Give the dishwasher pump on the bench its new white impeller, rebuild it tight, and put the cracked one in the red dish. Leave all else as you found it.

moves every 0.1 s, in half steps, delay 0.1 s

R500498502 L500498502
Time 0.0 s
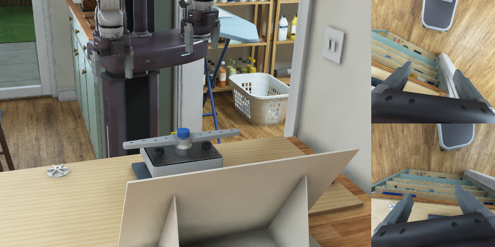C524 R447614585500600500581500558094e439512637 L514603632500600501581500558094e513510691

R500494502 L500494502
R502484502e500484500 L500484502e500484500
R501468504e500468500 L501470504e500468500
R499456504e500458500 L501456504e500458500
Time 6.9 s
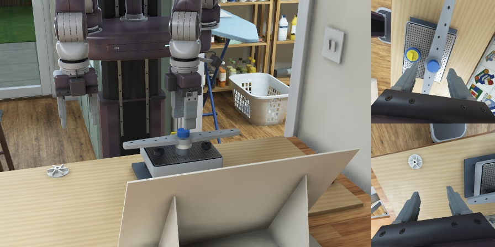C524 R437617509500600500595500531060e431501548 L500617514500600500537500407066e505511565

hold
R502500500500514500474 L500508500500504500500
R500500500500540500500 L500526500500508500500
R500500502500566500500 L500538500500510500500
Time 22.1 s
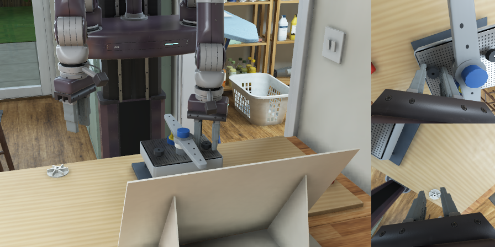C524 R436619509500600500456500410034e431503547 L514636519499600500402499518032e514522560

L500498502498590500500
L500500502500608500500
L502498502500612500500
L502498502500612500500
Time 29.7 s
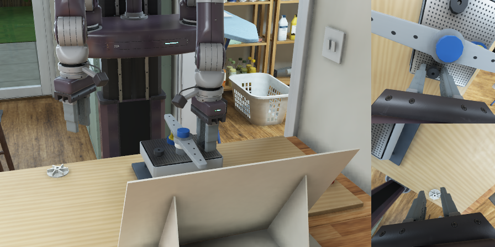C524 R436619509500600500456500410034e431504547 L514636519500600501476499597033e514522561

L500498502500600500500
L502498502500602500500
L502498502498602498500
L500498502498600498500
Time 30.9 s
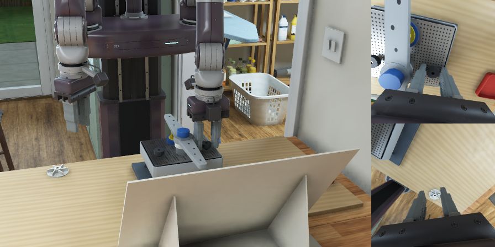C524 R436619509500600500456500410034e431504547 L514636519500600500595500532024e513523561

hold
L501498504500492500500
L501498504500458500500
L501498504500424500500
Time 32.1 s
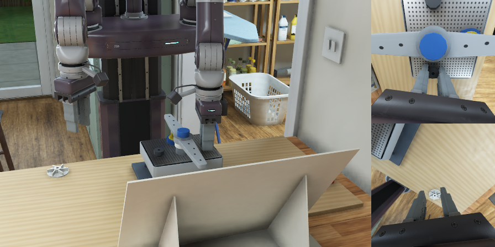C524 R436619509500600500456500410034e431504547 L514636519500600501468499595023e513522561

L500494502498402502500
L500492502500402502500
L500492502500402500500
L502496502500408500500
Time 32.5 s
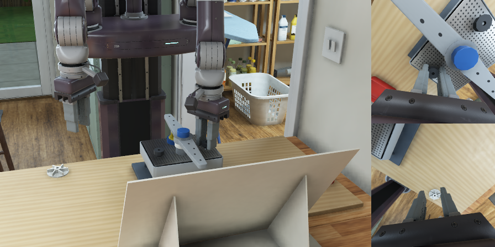C524 R436619509500600500456500410034e431504547 L514635519499600500414499550023e514522561

L502498502500442500500
hold
L500498502
L500498502498500500500
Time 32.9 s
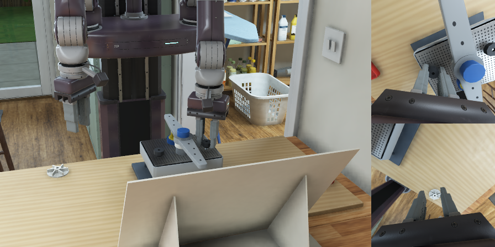C524 R436619509500600500456500410034e431504547 L514635519500600500404499527023e514522561

hold
hold
R530498501 L500490502
R561498499 L502480502
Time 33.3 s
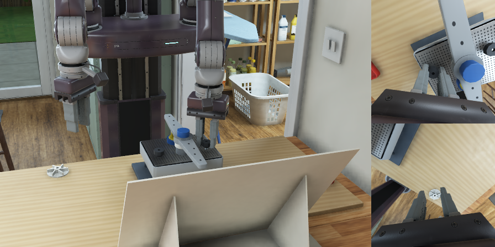C524 R439619509500600500456500410034e432504547 L514634519500600500404500526023e513521562

R587498499 L514462504
R599498499 L531452507500504500500
R607498501498500500500 L558466507500506500500
R609498499 L580492508502508500500
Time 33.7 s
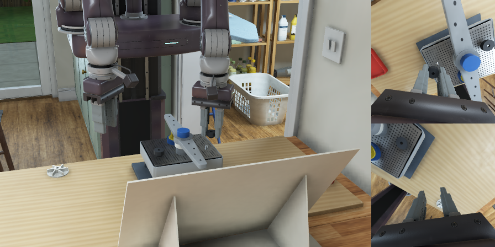C524 R459619509499600500456500410034e444506548 L521626519500600499404500529023e517515565

R610498497 L584522507502510500500
R606498496 L576544508500512498500
R587498497 L562562508498512498500
R567498500 L550570506498510498500
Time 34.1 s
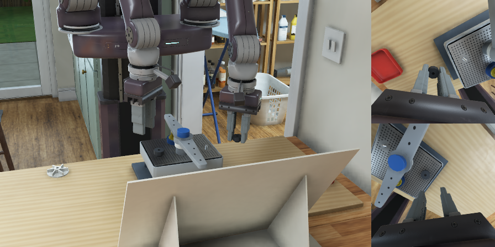C524 R482619508499600500456500410034e456511548 L538637521499600500407499537023e527522563

R536498502 L536560506498508498500
R512498502 L524544504498506498500
L512522504
L502506502
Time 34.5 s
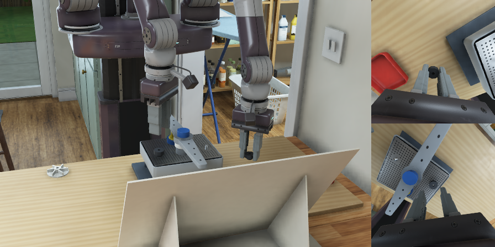C524 R486619508500600500456500410034e458513549 L543645521500600500409500540023e532531561

R498498502500500500500 L498498502500500500500
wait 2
R498498502
hold
L498498502
hold
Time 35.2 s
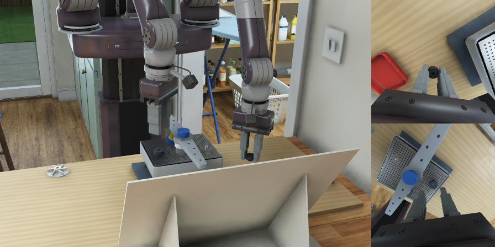C524 R485619508500600500456500410034e458513549 L543645521500600500409500540023e532531561

hold
R498508502500522500500 L498518502
R498520502500542500500 L498538502
R498538502500532500500 L498546502
R498550502500512500500 L500542502
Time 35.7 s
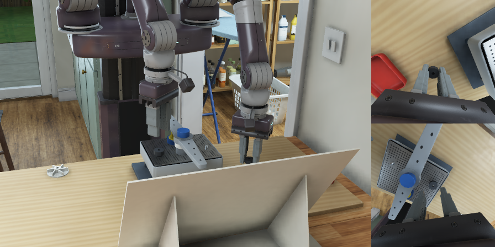C524 R485622508500600500440500420034e459516547 L543650521500600500409499540023e532537559

R499550504 L500536502
R499542504 L498526502498500500517
R498532502 L498512502
R497526504498500500466
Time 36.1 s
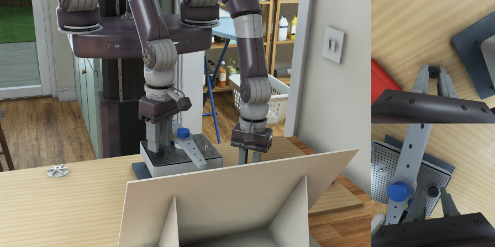C524 R485633508499600501439500421034e461523545 L543658521500600500409500540041e532542558

R498514502
hold
hold
R500500502500492500500 L500496502
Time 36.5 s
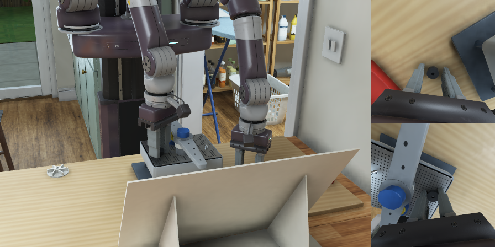C524 R485635508499600500439500421024e461524544 L543658521500600500409500540040e532542558

R500500502500454500500 L500482502
R500500502500412500500 L500466502
R500500502500394498500 L498462502
R500500502502388498500 L498464502502504500508
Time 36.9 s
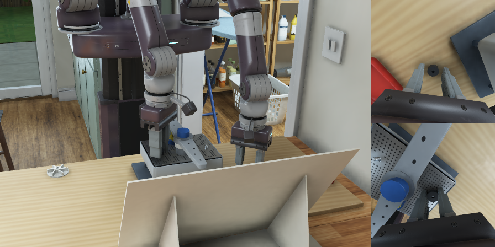C524 R485635508499600499477499403024e461524545 L543653521500600499409500540040e532537559

R500500502502388500500 L499470506502528500500
R500500502500388500500 L499474508500554500500
R500500502502390500500 L498472512500578500500
R500500502502388500500 L498466516500596498500
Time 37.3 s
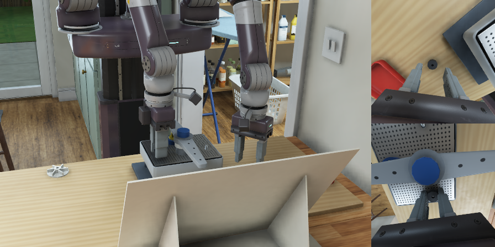C524 R485635508500600499555500417024e461524545 L542647522499600500423500564048e532531561

R500500502502388500500 L498462516500604498500
R500500502500388500500 L498462514502606500500
R500500502500388498500 L498462516502606500500
R500500502502388498500 L498462516502604500500
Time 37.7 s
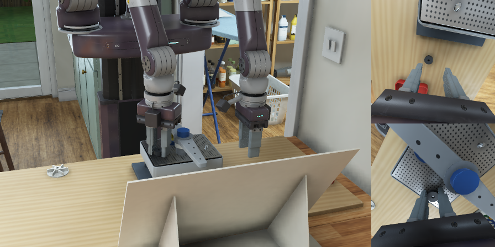C524 R485635508500600499599500484024e461524545 L542639525500600500489500599048e531524564

R500500502502388500500 L496462515500604498500
R500500502500388498500 L496462514500606498500
R500500502500388498500 L498462516502606500500
R500500502500390500500 L498464516502604500500
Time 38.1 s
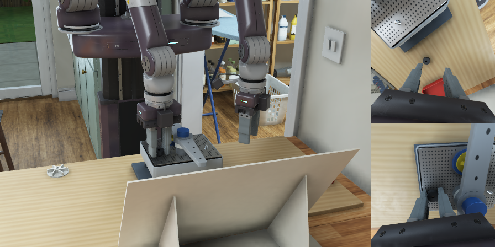C524 R485635508500600500573500569024e461524544 L541631528500600500569500572048e530516567

R500500502500388500500 L498462514500606498500
R500500502502388500500 L498462516500606498500
R500500502502388500500 L498462516502606498500
R500500502502388498500 L498464514502602500500
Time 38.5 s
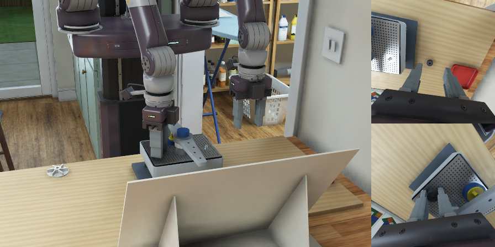C524 R485635508500600500508500600024e461524544 L541624531500600500599500511048e529509572

R500500502502390498500 L498472512502584500500
R500500502500388500500 L498478510500564500500
R500500502500388500500 L499486506500534500500
R500500502500388500500 L500494502500512500500
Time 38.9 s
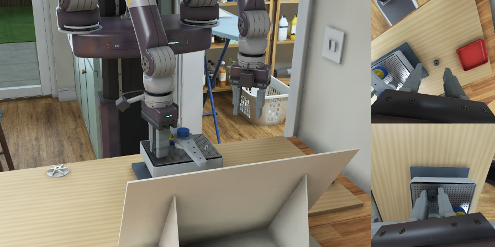C524 R485635508500600500433500574024e461524544 L541618533500600500590500457048e528506574

R500500502500390500500
R500500502500390500500
R500500502500390500500
R500500502500396500510
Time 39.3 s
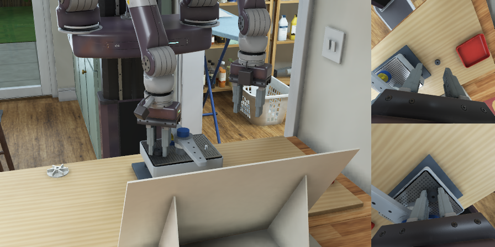C524 R485635508500600500400500501024e461524545 L541618533500600500589500455048e529506574

R500500502500436500508
R500500502500474500500
hold
hold
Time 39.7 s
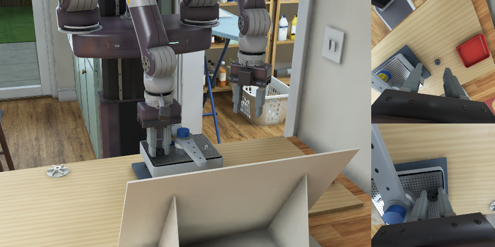C524 R485635508500600500407500463024e461524545 L541618533500600500589500455048e529506574

hold
hold
hold
R498498502500508500500 L497498504
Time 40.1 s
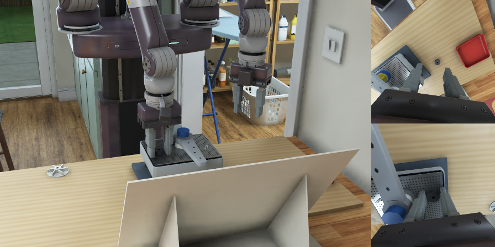C524 R485636508500600500407500463032e461524545 L541618533500600500589500455048e529506574

R498498502500546500500
R498498502500588500500
R498498502500610500500
R500498502500614500500
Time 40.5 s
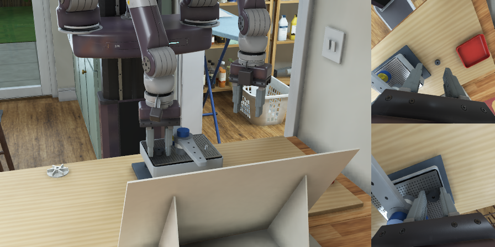C524 R485635508500600500400500505032e461524544 L541618533500600500589500455048e528506575

R500498502500612500500
R500498502500612502500
R498498502500614502500
R498498502500614500500
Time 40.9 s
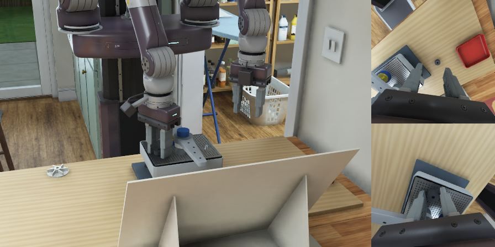C524 R485635508500600501446499584032e461524544 L541618533500600500589500455048e528506575

R498498502500612500500
R500498502500612502500
R500498502500612502500
R500498502498612500500
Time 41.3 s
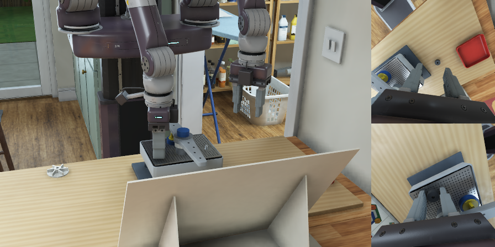C524 R485635508500600500516500599032e461524544 L541618533500600500589500455048e528506574

R498498502498612500500
R497500504500614500500
R498500502500614500500
R498498502500614500500
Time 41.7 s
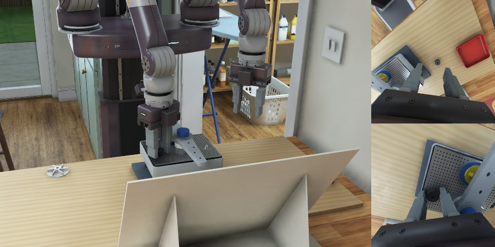C524 R485635508500600500584500554032e461524545 L541618533500600500589500455048e528506575

R500498502500612500500
R500498502500612500500
R498498502500612500500
R498498502500612500500
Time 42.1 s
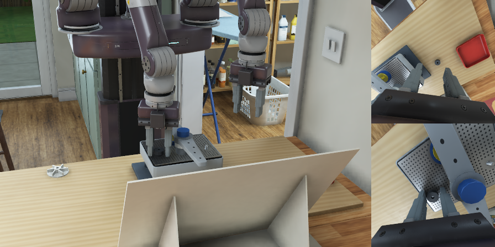C524 R485635508500600500596500473032e461524545 L541618533500600500589500455048e528506575

R498498502500612500500
R500498502500612500500
R500498502498612500500
R498498502498612502500
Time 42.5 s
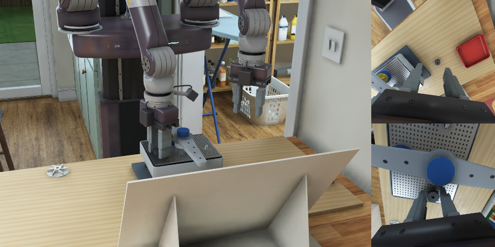C524 R485635508500600500545500411032e461524545 L541618533500600500589500455048e528506575

R498498502500614502500
R500498502500614500500
R500498502498612500500
R498498502498604500500
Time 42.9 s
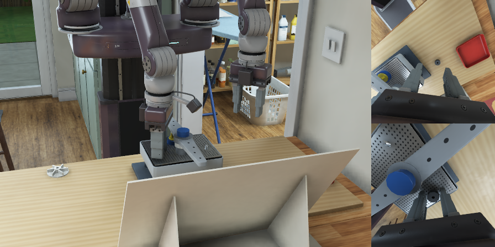C524 R485635508499600500463500407032e461524545 L541618533500600500589500455048e528506575

R498498502500566500500
hold
hold
hold
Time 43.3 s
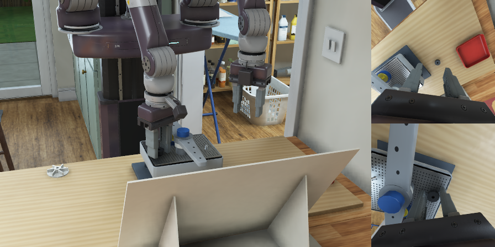C524 R485635508500600500430500428032e461524545 L541618533500600500589500455048e528506575

hold
hold
R498500502
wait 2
R498498502
hold
R497498504500500500468
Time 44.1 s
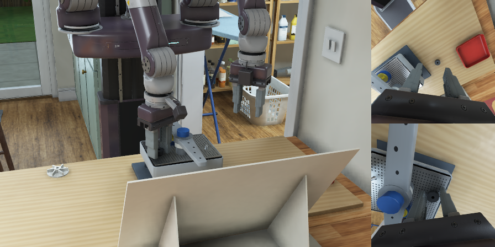C524 R485636508500600500431500428032e461524545 L541618533500600500589500455048e528506575

hold
R498498502
hold
R498498502500494500500
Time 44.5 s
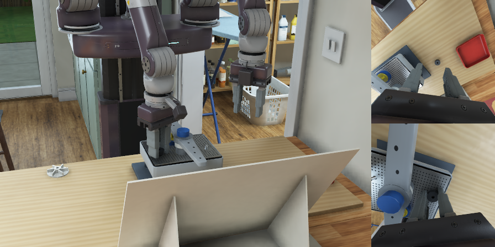C524 R485636508500600500431500428024e461524545 L541618533500600500589500455048e528506575

R498498502500454500500
R498498502500412500500
R498496502500392500500
R498498502500388498500
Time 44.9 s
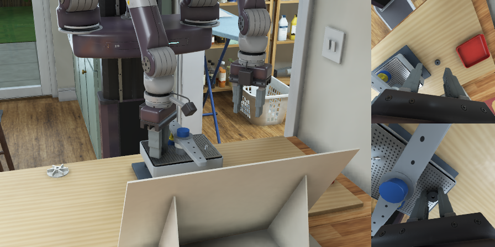C524 R485636508499600500476500403024e461524545 L541618533500600500589500455048e528506575

R498498502500386498500
R497496504500386500500
R497496504500388500500
R497496504502388500500
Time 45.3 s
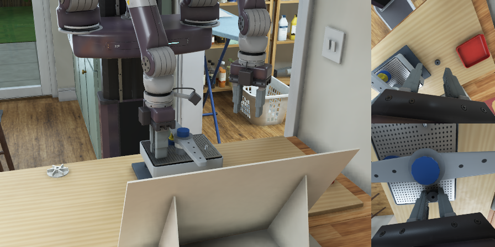C524 R485636508500600499565499424024e461524545 L541618533500600500589500455048e528506575

R497496504502388500500
R497498504502388500500
R497498504502386500500
R497496504502388500500
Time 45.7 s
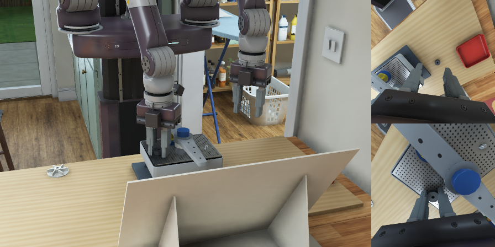C524 R485635508500600499599500487024e461524545 L541618533500600500589500455048e528505575

R497496506502386500500
R497496506502386500500
R497496506500386500500
R495498505500388500500
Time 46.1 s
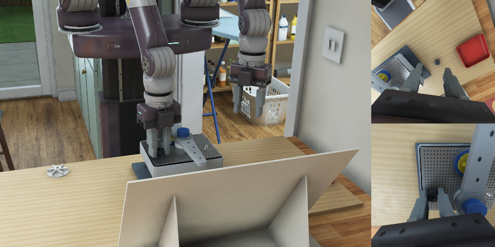C524 R485635508500600499576500565024e460524545 L541618533500600500589500455048e528505575

R495498503502386500500
R495496503502386500500
R495496503502386500500
R495496503502388500500
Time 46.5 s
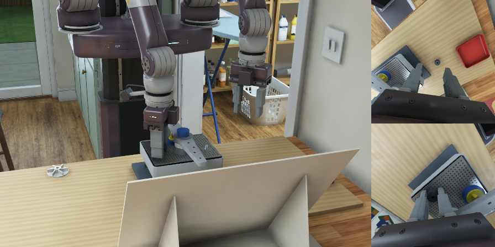C524 R485635508500600500502500600024e460524545 L541618533500600500589500455048e528505575

R495498503500386500500
R495498503500386500500
R495498503502388500500
R495498503502388500500
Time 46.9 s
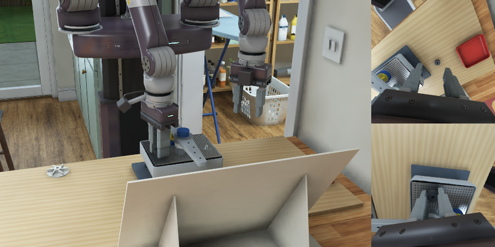C524 R485635508500600500427500568024e461524545 L541618533500600500589500455048e528505575

R496498501502388500500
R496496501502388500500
R496498501500386500500
R496498501500394500510
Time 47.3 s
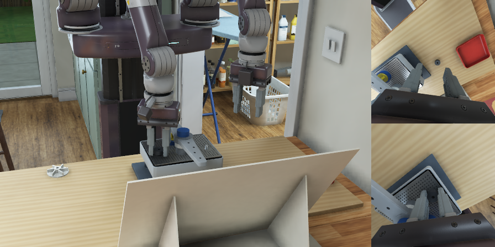C524 R485635508500600500402500481025e461524545 L541618533500600500589500455048e528506575

R498498502500434500508
R498498502
hold
R498498502500508500500
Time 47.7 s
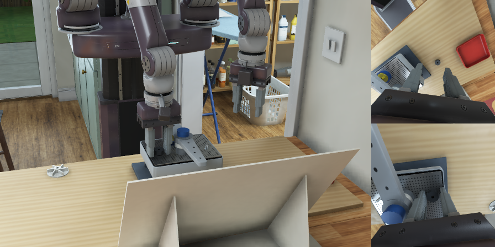C524 R485635508499600500407500463032e461524545 L541618533500600500589500455048e528506574

R500498502500546500500
R500498502500588500500
R500498502500610500500
R498498502500614500500
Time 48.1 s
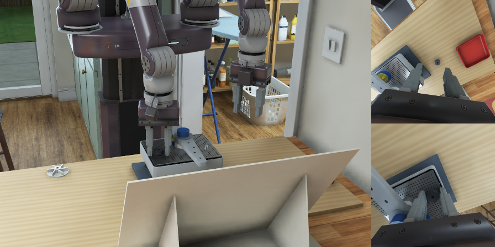C524 R485635508500600501401500516032e460524545 L541618533500600500589500455048e528506574

R498498502500614500500
R498498502500614502500
R500498502500612502500
R500498502498612500500
